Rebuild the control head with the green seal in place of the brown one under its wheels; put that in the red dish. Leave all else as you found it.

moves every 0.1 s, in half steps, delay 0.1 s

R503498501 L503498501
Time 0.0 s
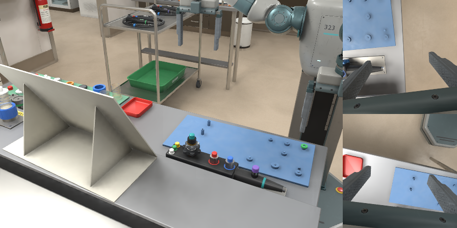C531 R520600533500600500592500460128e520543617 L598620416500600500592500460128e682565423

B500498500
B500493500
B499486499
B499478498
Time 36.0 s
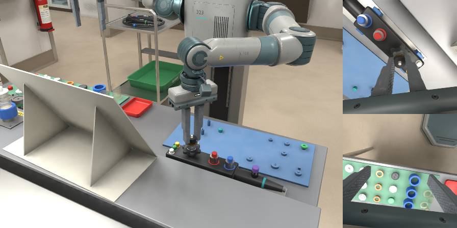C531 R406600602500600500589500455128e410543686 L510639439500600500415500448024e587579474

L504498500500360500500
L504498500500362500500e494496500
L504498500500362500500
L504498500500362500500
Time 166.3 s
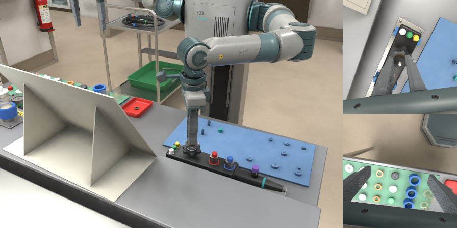C531 R406600602500600500589500455128e410543686 L510639439500600500491500600024e587576474

L503500501500546500500
L503500501500590500500
L503500501500622500500
L503500501500634500500e498504501
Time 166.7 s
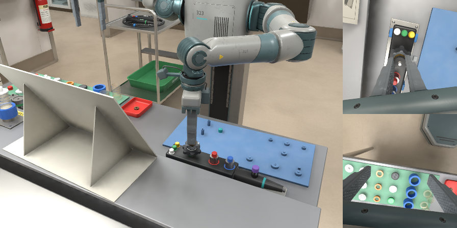C531 R406600602500600500589500455128e410543686 L510639439500600500533500594024e587577474

L503500501500638500500
L503500501500638500500
L503500501500638500500
L503500501500638500500e494500500
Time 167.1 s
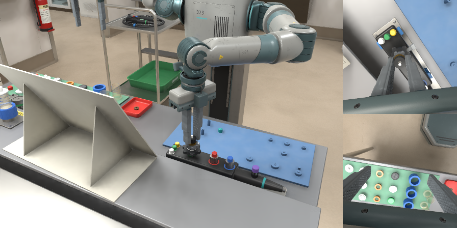C531 R406600602500600500589500455128e410543686 L510639439500600500592500540024e587578474

L503500501500640500500
L503500501500640500500
L503500501500638500500
L503500501500638500500e491504499
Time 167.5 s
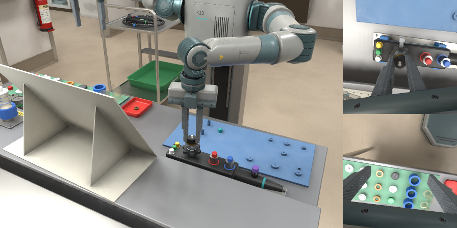C531 R406600602500600500589500455128e410543686 L510639439500600500591500459024e587578474

L503500501500638500500
L503500501500638500500
L503500501500638500500e494500500
L503500501500640500500
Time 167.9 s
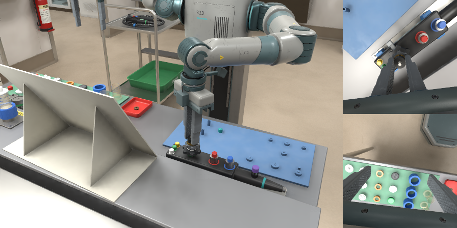C531 R406600602500600500589500455128e410543686 L510639439500600500532500405024e587578474

L503500501500640500500
L503500501500638500500
L503500501500638500500e494502500
L503500501500638500500
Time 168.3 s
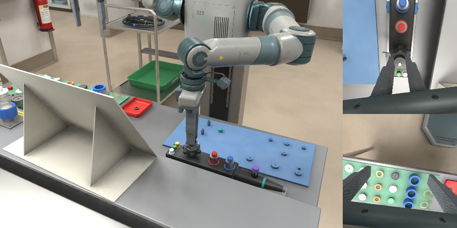C531 R406600602500600500589500455128e410543686 L510639439500600500461500408024e587579474

L503500501500640500500
L503500501500638500500
L503500501500638500500e494504500
L503500501500638500500
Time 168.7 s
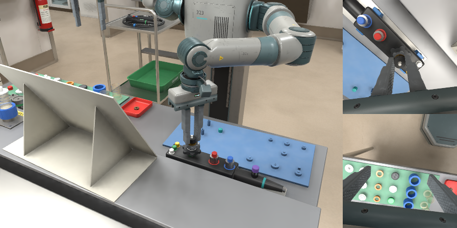C531 R406600602500600500589500455128e410543686 L510639439500600500406500466024e587579474

L503500501500640500500
L503500501500640500500e496498501
L503500501500638500500
L503500501500630500500
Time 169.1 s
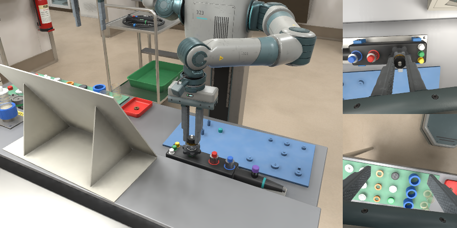C531 R406600602500600500589500455128e410543686 L510639439500600500412500547024e587579474

L503500501500592500500
L503500501500550500500
hold
hold
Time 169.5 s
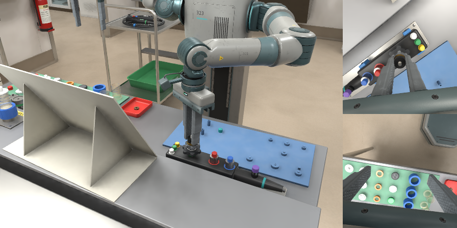C531 R406600602500600500589500455128e410543686 L510639439500600500446500584024e587579474

hold
hold
L503500501500500500511
hold
hold
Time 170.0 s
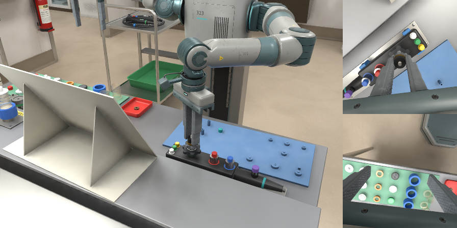C531 R406600602500600500589500455128e410543686 L510639439500600500446500584035e587580474

hold
L503496501500474500500
L503496501500430500500e496498501
L503498501500392500500
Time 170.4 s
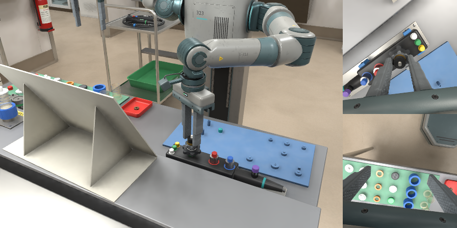C531 R406600602500600500589500455128e410543686 L510639439500600500440500580035e587580474

L503498501500370500500
L503500501498364501500e498498501
L503498501498362501500
L503498501498362501500
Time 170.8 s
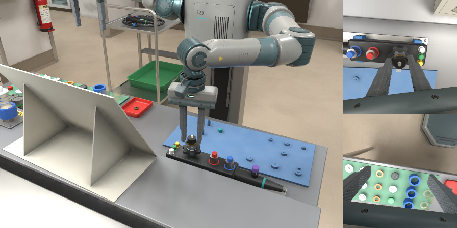C531 R406600602500600500589500455128e410543686 L510639439500600500400500507035e587579474

L503498503500362500500e496498501
L503498501500362500500
L503498501500362500500
L503498501501362502500e498500501
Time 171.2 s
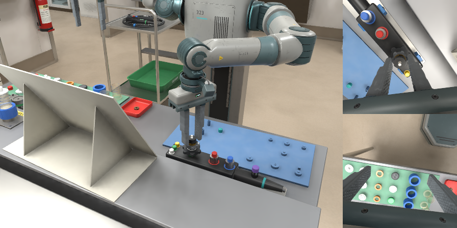C531 R406600602500600500589500455128e410543686 L510639439500600500428500431035e587579474

L503498501501362502500
L504498500500360500500
L503498503500360500500e496496501
L503498503500362500500
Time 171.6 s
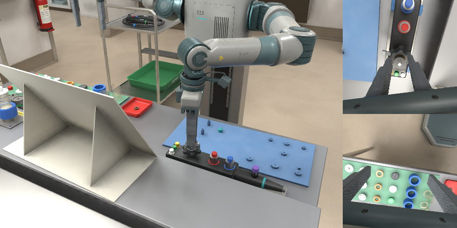C531 R406600602500600500589500455128e410543686 L510639439500600500492500400035e587579474

L503498501500362500500
L503498501500362500500
L503500501500362500500e492498501
L503498501500362500500
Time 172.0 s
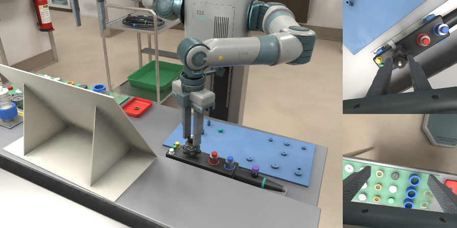C531 R406600602500600500589500455128e410543686 L510639439500600500568499427035e587578474

L503498501500362500500
L503498501498362501500e496496501
L503498501498362501500
L504498500499360503500
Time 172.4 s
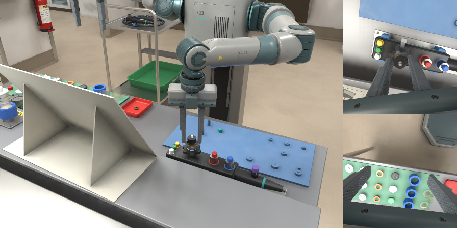C531 R406600602500600500589500455128e410543686 L510639439501600500600499500035e587578474

L503498501501360502500e501498502
L503498501501362502500
L503498501500362500500
L503498501500362500500
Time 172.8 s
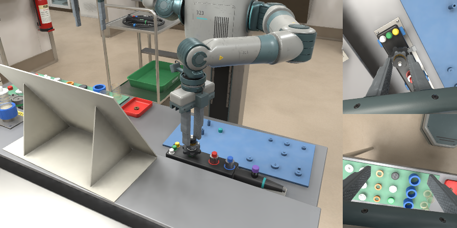C531 R406600602500600500589500455128e410543686 L510639439500600500567500574035e587577474

L503498501500362500500e496498501
L503498501498386501500
L503498501498430501500
hold
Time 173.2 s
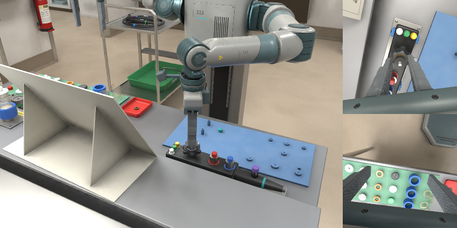C531 R406600602500600500589500455128e410543686 L510639439501600500495500600035e587577474

hold
L503498501500498500465
hold
hold
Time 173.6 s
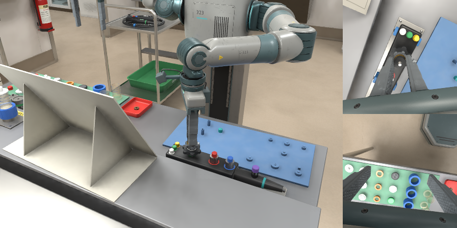C531 R406600602500600500589500455128e410543686 L510639439501600500491500600025e587577474

hold
L503498501500526500500
L503498501500570500500
L503498501500608500500e494500500
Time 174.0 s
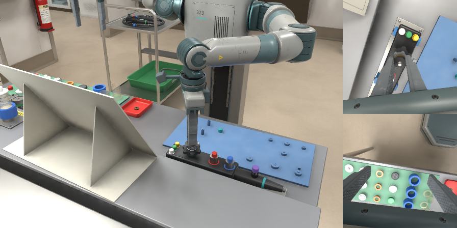C531 R406600602500600500589500455128e410543686 L510639439501600500499500600025e587577474

L503498501500630500500
L503498501500636500500
L503498501502638499500
L503498501502638499500e492502501
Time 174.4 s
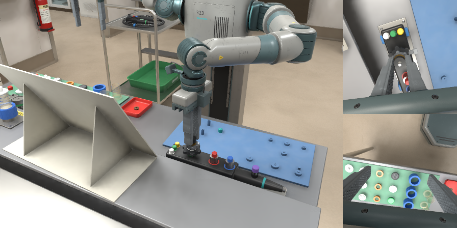C531 R406600602500600500589500455128e410543686 L510639439500600499568500573025e587577474

L503498501500638500500
L503498501500638500500
L503498501499638498500e496502501
L503498501499638498500
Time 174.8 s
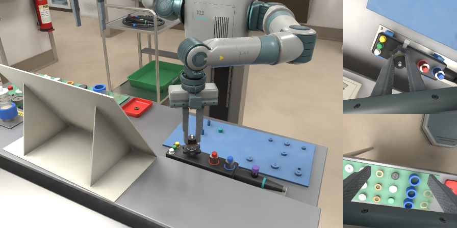C531 R406600602500600500589500455128e410543686 L510639439500600500600500500025e588578474

L503498501499640498500
L503498501499640498500e492500501
L503498501499640498500
L503498501499638498500
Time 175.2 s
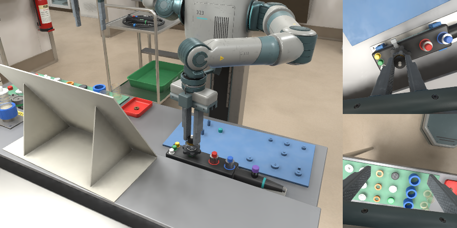C531 R406600602500600500589500455128e410543686 L510639439500600500559500419025e588578474

L503498501499638498500
L503498501500638500500e494504500
L503498501500638500500
L503498501500638500500
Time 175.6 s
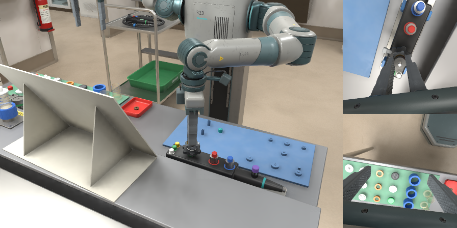C531 R406600602500600500589500455128e410543686 L510639439500600500491500400025e587579474

L503498501500638500500e496502501
L503498501500640500500
L503498501500640500500
L503498501500638500500e496500501
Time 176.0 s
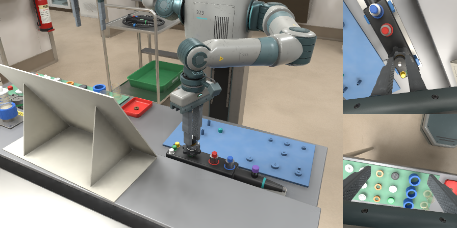C531 R406600602500600500589500455128e410543686 L510639439500600500421500439025e587579474

L503498501500638500500
L503498501500638500500
L503498501500638500500e496498501
L503498501500638500500
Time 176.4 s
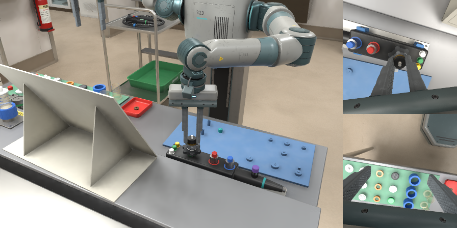C531 R406600602500600500589500455128e410543686 L510639439500600500404500527025e587579474

L503498501500640500500
L503498501500614500500
L503498501500570500500
L503498501500530500500
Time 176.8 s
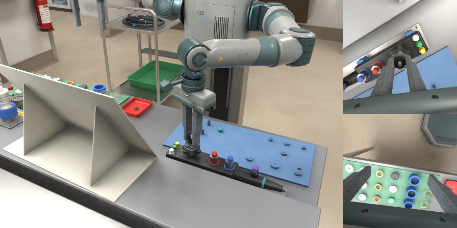C531 R406600602500600500589500455128e410543686 L510640439500600500440500580025e587580474

hold
hold
hold
L503498501500500500510
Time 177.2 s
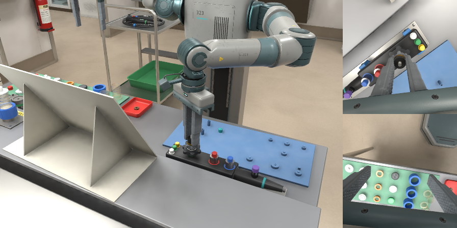C531 R406600602500600500589500455128e410543686 L510640439500600500446500584025e587580474

hold
L503498501500492500500
L503498501500454500500
L503498501500410500500e496496501
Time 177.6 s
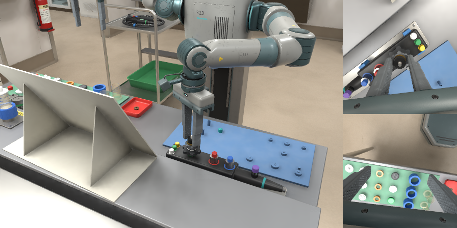C531 R406600602500600500589500455128e410543686 L510639439500600500440500580035e587580474

L503498503500378500500
L503498501498366501500
L503500501498364501500e498498501
L503500501500362500500
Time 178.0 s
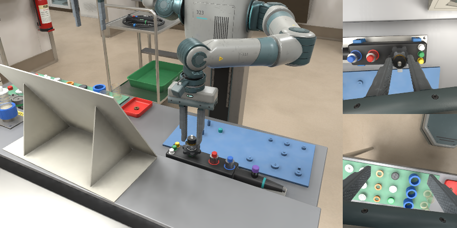C531 R406600602500600500589500455128e410543686 L510639439500600500404500527035e587579474

L503498501500362500500
L503498501500362500500e499498503
L503498501498362501500
L504498500498362501500
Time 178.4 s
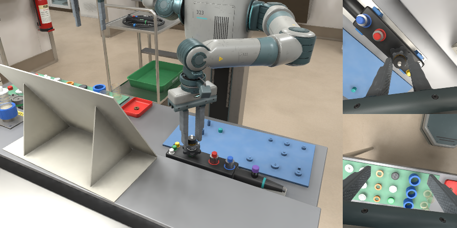C531 R406600602500600500589500455128e410543686 L510640439500600500415500447035e587579474

L505498502500362500500
L503498501501362502500e494498500
L503498501501362502500
L503498501500362500500
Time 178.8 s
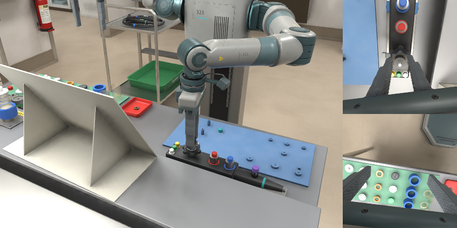C531 R406600602500600500589500455128e410543686 L510640439500600500491500400035e587579474

L503498503500362500500e496498501
L503498501500360500500
L503498501500360500500
L503498501500362500500e494498502
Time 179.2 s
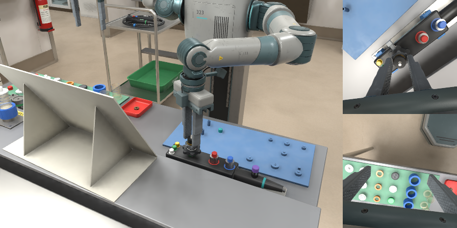C531 R406600602500600500589500455128e410543686 L510639439500600499560499420035e587578474

L503500501500362500500
L503498501498362501500
L503498503499362503500e500496500
L503498503499362503500
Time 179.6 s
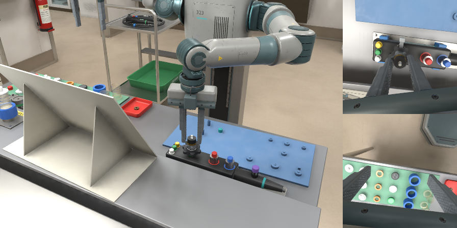C531 R406600602500600500589500455128e410543686 L510640439501600499599499490035e587578474

L503498501501362502500
L503498501501362502500
L503498501500362500500e492498501
L503498501500362500500
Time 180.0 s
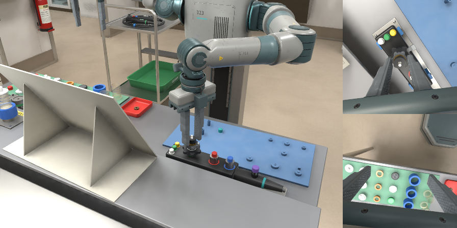C531 R406600602500600500589500455128e410543686 L510640439500600500575500566035e587578474

L503498501500362500500
L503498501498368501500e494496500
L503498501498406501500
hold
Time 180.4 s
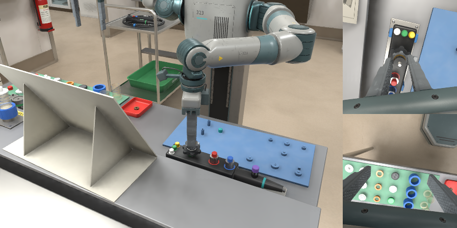C531 R406600602500600500589500455128e410543686 L510640439501600500505500600035e587577474

hold
L503498501501496502465
hold
hold
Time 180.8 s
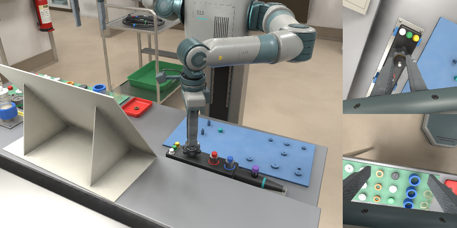C531 R406600602500600500589500455128e410543686 L510639439500600500491500600024e587577474

hold
L503498501500508500500
L503498501500542500500
L503498501500582500500
L503498501500612500500e494502500
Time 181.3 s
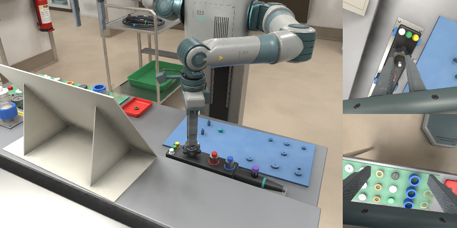C531 R406600602500600500589500455128e410543686 L510639439500600500499500600023e587577474

L503498501500622500500
L503498501500626500500
L503498501500626500500
L503498501500626500500e494500500
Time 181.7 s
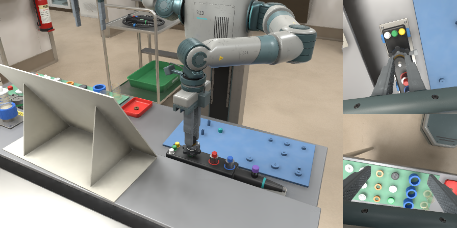C531 R406600602500600500589500455128e410543686 L510640439500600500563500578023e587578474

L503498501500626500500
L503500501499626498500
L503500501499626498500
L503500501499626498500e496502501
